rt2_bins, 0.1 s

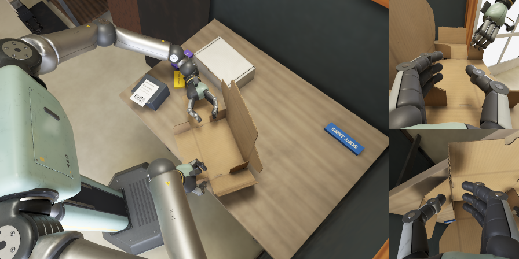R 436 -142 88, 47 7 -88, -2 100 8, 30, tips 0 -24 145, 23 22 146, 0 23 146, -23 23 146. L 538 73 105, -3 -100 -7, -100 3 -5, 42, tips 0 31 145, 23 -28 147, 0 -29 147, -23 -28 146. Base. Camera 440 -352 967, 4 41 -91, 94 -33 -11

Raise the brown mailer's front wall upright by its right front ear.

0 127 127 120 128 128 128 196 128 128 128 128 128 128 128 128 128 128 128 128 128 128 128 128 128 128 171 128 128 128 128 128 128 128 128 128 128 128 128 128 128 128
